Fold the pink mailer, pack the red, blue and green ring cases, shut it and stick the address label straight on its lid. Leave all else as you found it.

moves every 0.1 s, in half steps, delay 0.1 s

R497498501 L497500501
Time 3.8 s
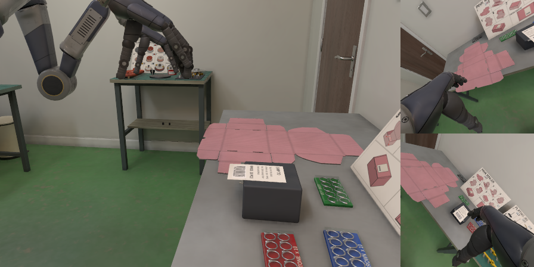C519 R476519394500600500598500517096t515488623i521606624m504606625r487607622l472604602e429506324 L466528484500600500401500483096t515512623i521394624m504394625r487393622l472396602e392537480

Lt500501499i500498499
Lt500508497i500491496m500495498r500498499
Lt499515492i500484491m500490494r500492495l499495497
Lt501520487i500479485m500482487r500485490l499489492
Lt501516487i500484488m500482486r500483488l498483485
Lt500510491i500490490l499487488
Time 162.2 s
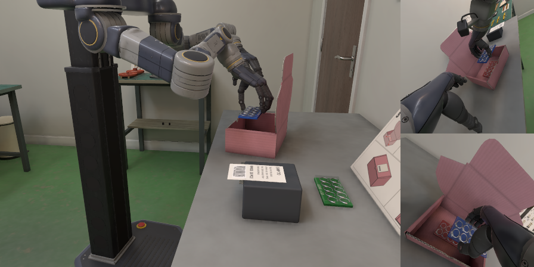C519 R541560491500600500592500460053t515515624i521583625m504584625r488584621l472582609e493524429 L541549547509599485449517584096t515512623i521394624m504394625r487393622l473399604e481519639

R498498495
hold
hold
hold
R511538511
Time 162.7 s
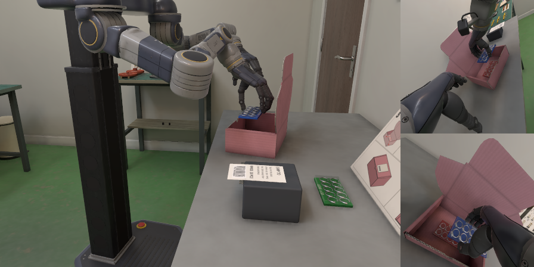C519 R541560491500600500592500460053t515515624i521583625m504584625r488584621l472582609e492524428 L541549547509599485449517584096t515512623i521394624m504394625r487393622l473399604e481519639

R523576519
R522582517
R515568512e497524514
R507554505e495516507
R503540499t502518497i499492500m501495500r500496500
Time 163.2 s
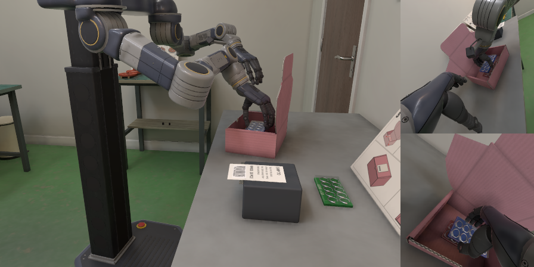C519 R546576495500600500592500460053t515515624i521583625m504584625r488584621l472582609e492531432 L541549547509599485449517584096t515512623i521394624m504394625r487393622l473399604e481519639

R499522497t501515498i499493500m501496500
Rt501511499i500495500m500497500r500498500
Rt499504500i500498500m500499500r500499500
R498498499t499499500i500501500m500501500r500501500l500501500
Rt499498500i500502500m500503500r500503500l500503500
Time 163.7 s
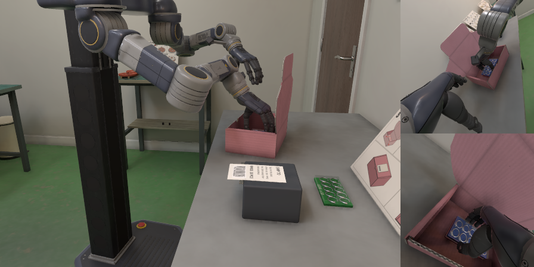C519 R546582495500600500592500460054t516514624i521583625m504584625r488584621l472582609e491534432 L541549547509599485449517584096t515512623i521394624m504394625r487393622l473399604e481519639

Rt499498500i500503500m500503500r500504500l500504500
hold
Rt500494500i500504500m500503500r500503500l500504500
Ri500501500m500501500r500501500l501501500
Rr500499500
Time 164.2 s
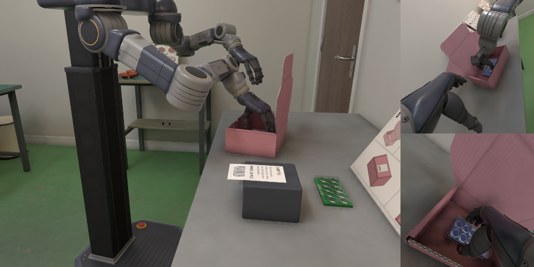C519 R546582495500600500592500460062t515511625i521587625m504588625r488588621l472588609e491533432 L541549547509599485449517584096t515512623i521394624m504394625r487393622l473399604e481519639

Rm500499500r500499500l500501500
Rl500501500
Rl500501500
hold
Rl500501500
hold
R497494497t500498500i500501500m500501500r500501500l500501500
R490466486l500501500
R482434474t500498500i500502500m500502500r500502500l500502499
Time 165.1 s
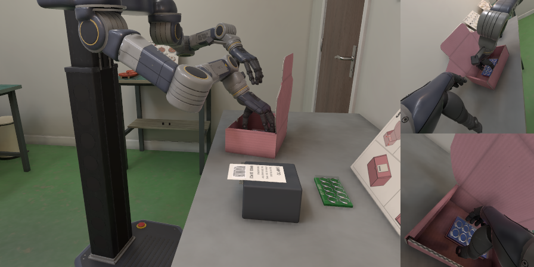C519 R546581495500600500592500460066t515506625i521588625m504588625r488588621l473590609e491533432 L541549547509599485449517584096t515512623i521394624m504394625r487393622l473399604e481519639

R477414476e503464475
R474410479t500498500e506458479
R464428461499498502500t500499500m500501500r500501500e486470463
R455454432499496502500t500498500i500501500m500502500r500502500l500501500e455488438
R454476412500494500500m500501500e429498422
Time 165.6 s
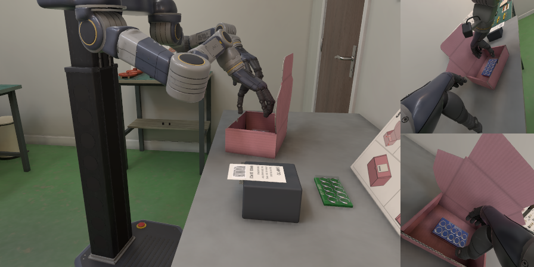C519 R540561487500600500592500461071t515504625i521589625m504590625r487590621l472592608e489525424 L541549547509598485449517584096t515512623i521394624m504394625r487393622l473399604e481519639

R455490404500494500500t500498500i500502500m500502500l500501500e412506422
R453496403500494500500m500501500r500501500e399506428
R455496404500494500500i500502500m500502500r500502500l500501499e388504434
R458496403499494502500t500499500m500501500r500501500e380502444
R464496403499492502500t500499500m500501500r500501500l500502499e379502459
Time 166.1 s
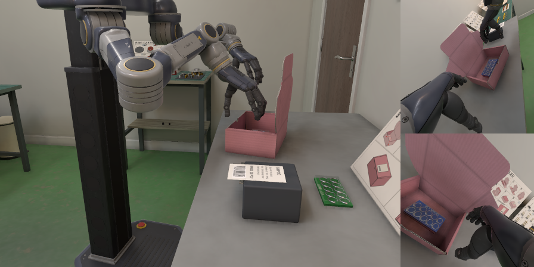C519 R528558461501600500594499466075t515502625i521592625m504592625r487592621l472593608e464526404 L541549547509598485449517584096t515512623i521394624m504394625r487393622l473399604e481520639

R484496400500492500500t500499500i500501500e389498471
R508498400500494500500
R535500406500496500500
R557502417500496500500
R571502426500494500500e522486498
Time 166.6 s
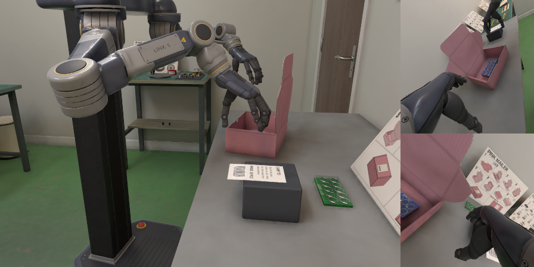C519 R527557435500600500596500472077t515501625i521593626m504593625r487593621l473592608e439526397 L541548547509598485449517584096t515512623i521394624m504394625r487393622l473399604e481519639

R579502433e539482500
R582500437499496497500e548486503
R582502437499496497500e551488506
R580502436498496499500e556490510
R581504439498496499500e559488514
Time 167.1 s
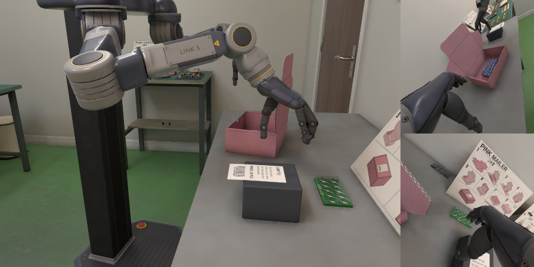C519 R548558415500600501597500477077t515501625i521593626m504593625r487593621l473592608e449522398 L541549547509599485449517584096t515512623i521394624m504394625r487393622l473399604e481519639

R581516449501496498500e563494520
R578534463501496498500e565502527
R562560495e555516529
R543574523
R521552523
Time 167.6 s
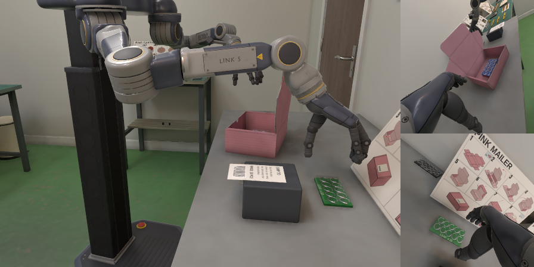C519 R569566403499600501598501481077t515501625i521593626m504593625r487593621l473592608e465522403 L541549547509599485449517584096t515512623i521394624m504394625r487393622l473399604e481519639

hold
R499500504498500499500
hold
R499504502t500502500i500498500m500498500r500498500l499501500
R499528502t500505500
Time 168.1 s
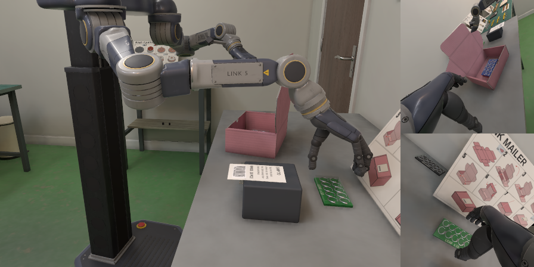C519 R572573406500600500598500481077t515501625i521593626m504593625r487593621l473592608e468524406 L541549547509599485449517584096t515512623i521394624m504394625r487393622l473399604e481519639

R499550504500498500500t500502500i500498500m500497500r500497500l500499500
R499550502t500503500i500498500m500499500r500497500
R497536501t501509500i500494500m500497500r500496500l500497501
R497526501t500501500i501500500m500499500
R497518501t500506500i500496500m500496500r500498500
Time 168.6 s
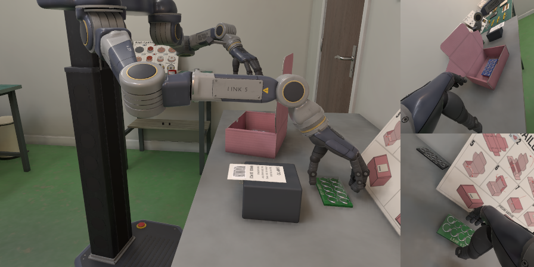C519 R572583406500600500598500481068t515507625i521589625m504590625r487589621l473591608e468530408 L541549547509599485449517584096t515512623i521394624m504394625r487393622l473399604e481519639

Rt500498500i500499500
R498502499t500506500i500496500m500499500
Rt500500499m500497500r500497500l500497500
Rt500505500i500497500m500498500
Rt500501500i500497500m500497500r500497500l500498500
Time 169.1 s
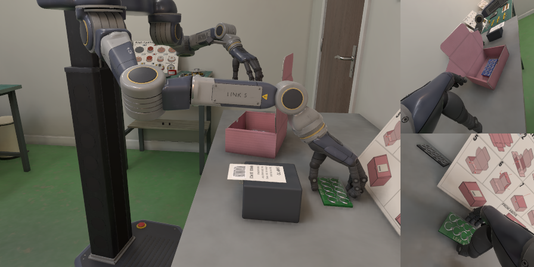C519 R572586406500600500598500481059t515512625i521585626m504586625r488586621l472588609e468531409 L541549547509599485449517584096t515512623i521394624m504394625r487393622l473399604e481520639

Rt500504500i500498500m500499500r500497500l500498500
Rt500510499i500495500m500498500r500495500l500495500
Rt501516498i500492499m500496499
Rt501518497i500491499r500498500
Rt501520497i500490499m500495499r500497500
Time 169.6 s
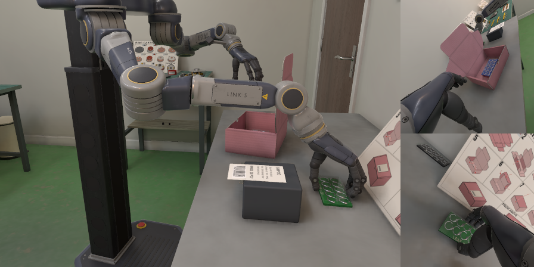C519 R572586406500600500598500481054t516514624i521582625m504583625r487583622l472581609e468531409 L541549547509599485449517584096t515512623i521394624m504394625r487393622l473399604e481520639

hold
Rt500522496i500487499m500493499l500498500
R497492501e501490496
R495458496e498476489
R491422490e494466483
R479404477e485462477
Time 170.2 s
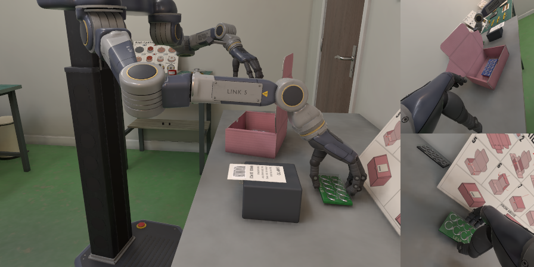C519 R572582406500600500598500481053t516515624i521582625m504583625r487583622l472579609e468529407 L541549547509599485449517584096t515512623i521394624m504394625r487393622l473399604e481519639

R465406468e474462473
R447420482e457472471
R431438508500502500500e444484473
R421464539500504500500e438496477
R415486560502504501500
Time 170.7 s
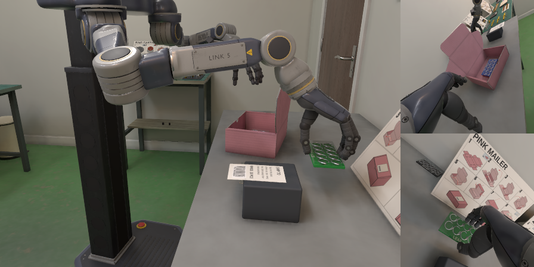C519 R561560402500600500598500481053t516515624i521582625m504583625r487583622l472579609e457520400 L541549547509599485449517584096t515512623i521394624m504394625r487393622l473399604e481519639

R416496571502504501500
R415496573502506501500
R415498573501506503500e453508495
R417498573501504503500
R420498577500504500500
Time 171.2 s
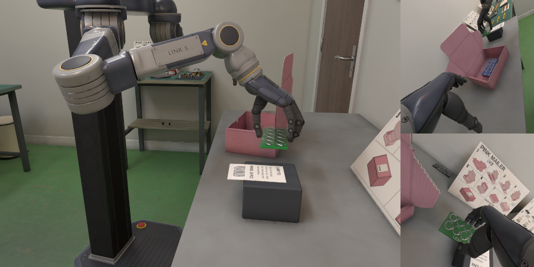C519 R538557420501600500597499476053t516515624i521582625m504583625r487583622l472579609e441524397 L541549547509599485449517584096t515512623i521394624m504394625r487393622l473399604e481520639

R428498584500506500500
R449500596501506503500e526504504
R474502603501506503500e569498509
R505504607501508503500e605500516
R526504606502508501500e627500533
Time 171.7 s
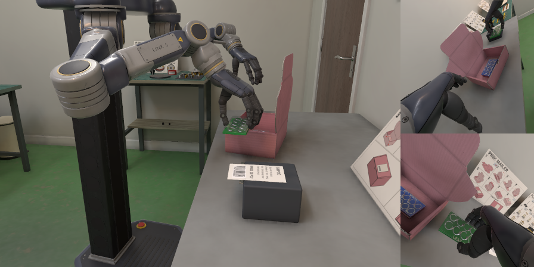C519 R522557444500600500596499471053t516515624i521582625m504583625r487583622l472579609e443526398 L541548547509599485449517584096t515512623i521394624m504394625r487393622l473399604e481519639

R538504604500506500500e630498547
R541504601500506500500e624496562
R544504600500506500500t499522496i499487499r501496499e614496571
R544504600500506500500e603496579
R542504599500506500500e590496585
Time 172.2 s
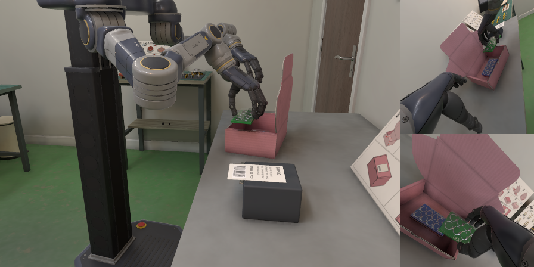C519 R533559473500600500593500464053t515515624i521582625m504583625r487583622l472579609e477526412 L541549547509599485449517584096t515512623i521394624m504394625r487393622l473399604e481519639

R538504593501506498500e573494583
R521502557
R506500517
hold
hold
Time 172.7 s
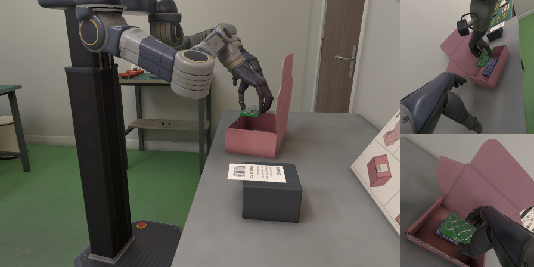C519 R541560492500600500592500460053t515515624i521582625m504583625r488583621l472579609e493525429 L541549547509599485449517584096t515512623i521394624m504394625r487393622l473399604e481519639

R496498499
hold
R503518499
R511552493
R512568490
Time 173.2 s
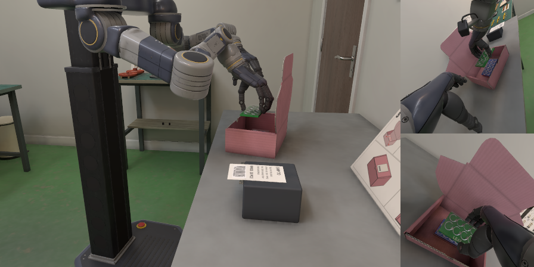C519 R541561491500600500592500460053t515515624i521582625m504583625r488583621l472579609e492525428 L541549547509598485449517584096t515512623i521394624m504394625r487393622l473399604e481519639

R509560493e487522495
R504548495
R501538496
R499526497t500518497i500490499m501495499r500497500
R498510499t500515498i500491499m501495500r500498500
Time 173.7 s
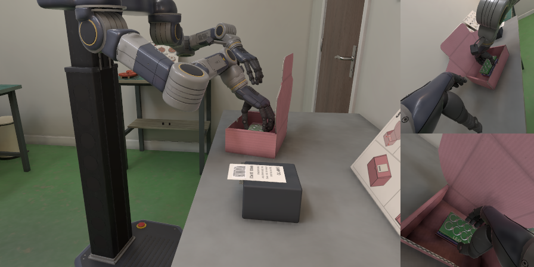C519 R544577490500600500592500460053t515515624i521582625m504583625r488583621l472579609e489532428 L541549547509599485449517584096t515512623i521394624m504394625r487393622l473399604e481519639

Rt500508499i500496500m500498500r500499500
Rt500501500i499500500m499500500r500499500
Rt500499500i500502500m499502500r500501500l500502500
Rt500498500i500503500m500503500r500503500l500504500
R498500499t500498500i500503500m500503500r500504500l500504500
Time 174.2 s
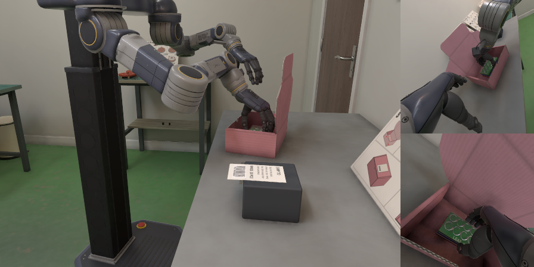C519 R544578490500600500592500460056t515513624i520584625m503584625r488583621l472580609e488533428 L541549547509599485449517584096t515512623i521394624m504394625r487393622l473399604e481519639

Rr500502500
Rt500494500i500502500m500502500r500503500l500506500
Rt500495500m500501500r500501500l500506500
Rr500501500
R496498499
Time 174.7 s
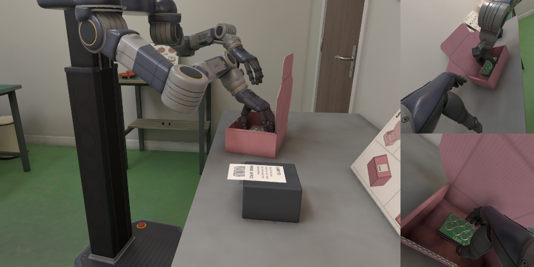C519 R544579490500600500592500460065t515507624i520587625m504587625r487588621l472589609e488533428 L541549547509599485449517584096t515512623i521394624m504394625r487393622l473399604e481519639

hold
hold
hold
R496460500t500498500i501502500m500502500r500502500l500502499 L502502490503508499500t500497501i500501501m500501500r500503500l499498499
R490418503e519462501 L505506481503518499500t500490503i500505502m500503501r500505500l499500500
R486400503498500495500t500498500e523452500 L507506477504522501500t500496501m500505500
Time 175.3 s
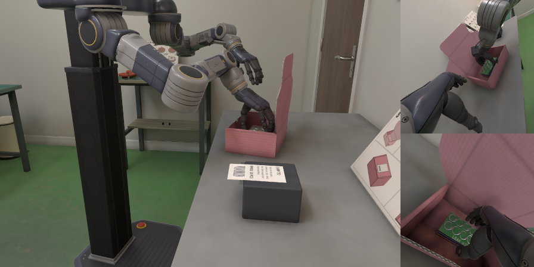C519 R544575490500600500592500460067t515506624i521588625m504588625r487588621l472589609e489532428 L541549546509599486451517586096t515511623i521395624m504394625r488394622l473399604e483519639

R485400501494500487500i500501500m500501500r500501500l500504499e521454501 L507506477504520501500t500493502i500507502m500503500r500505500l500502501
R489412496490500477500t500499500r500501500e517458500 L507506477504520500500t500500499i500503500r500503500
R497426490488500470500t500499500i500501500m500501500r500501500e511462498 L507506477504520500500t500498500i500503500m500504500r500505500l500502501
R502436488487500467500r500501500e508466497 L507506477503520499500t500499499i500501499
R503442486485500467500t500499500i500501500m500501500r500501500l500502499e507466498 L507506477503520499500t500497500i500502500m500504500r500505500l500503501
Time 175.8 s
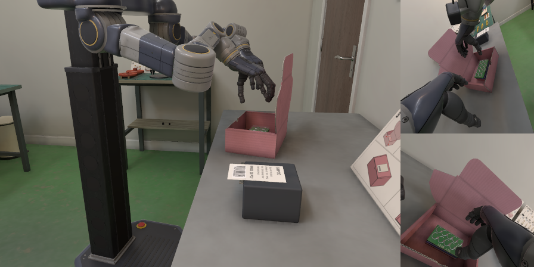C519 R542550489517598493590482461071t515504624i521590626m504590625r487590621l473591609e494520428 L544551540505599488469513594088t515504625i521403626m504399626r488402622l473403606e494519635

R502444488485500467500t500499500e507466498 L507506477504520500500t500497500i500503500m500505500l500502501
R502442488485500467500t500499500i500501500m501501500r500501500e506466500 L507506477504522500500t500496500i500503500r500505500l500503501
R503444486485500467500t500499500l499503499e503466497 L507506477504522500500m500505500
R503444486487500467500t500499500i500501500m500501500r500501500l499504499e501466496 L507506477504520500500t500497500i501502500m500505500r500505500l500503501
R503444486487500467500t500499500m500501500e500466494 L507506477503520499500t500497500i501503500m500505500
